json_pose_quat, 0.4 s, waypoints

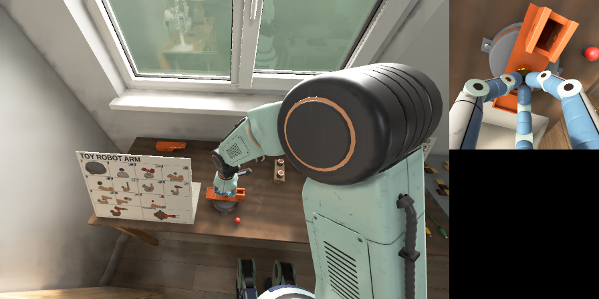R 342 229 80, 0 1 -100, -99 14 0, 6, tips 0 -12 147, 10 5 146, -9 6 146. Base. Camera 52 215 724, 63 4 -78, 6 -100 0
{"arm": {"position": [0.342, 0.229, 0.080], "rotation": [0.004, -0.655, 0.756, 0.004], "gripper": 0.006, "thumb": [0.000, -0.012, 0.147], "index": [0.010, 0.005, 0.146], "middle": [-0.009, 0.006, 0.146]}, "base": [0.000, 0.000, 0.000]}

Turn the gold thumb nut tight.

{"arm": {"position": [0.342, 0.230, 0.075], "rotation": [0.006, -0.842, 0.540, 0.003], "gripper": 0.007, "index": [0.010, 0.006, 0.146]}}
